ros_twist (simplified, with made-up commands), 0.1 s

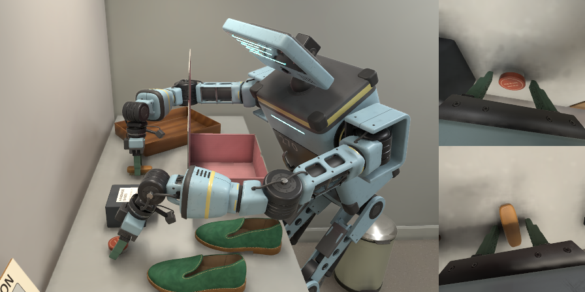R 581 -299 19, 7 18 -98, 37 91 20, 56. L 757 65 21, 42 -26 -87, 51 86 -1, 78. Base. Camera 951 905 713, -45 -78 -43, -87 49 4

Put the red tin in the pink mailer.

right_twist: {linear: {x: 0.000, y: 0.000, z: 0.000}, angular: {x: 0.00, y: 0.00, z: 0.00}}
right_gripper: {position: 0.056}
left_twist: {linear: {x: 0.000, y: 0.000, z: 0.000}, angular: {x: 0.00, y: 0.00, z: 0.00}}
left_gripper: {position: 0.077}
cmd_vel: {linear: {x: 0.000, y: 0.000}, angular: {z: 0.00}}
